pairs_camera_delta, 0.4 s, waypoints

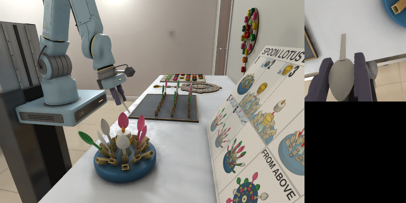R -118 -1 599, 32 92 22, -27 31 -91, 31. Camera 315, -4 -94 -33

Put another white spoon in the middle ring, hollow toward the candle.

position x=-8 y=+7 z=-10 rotation rx=-0.1 ry=+10.8 rz=+2.0 grip=-1
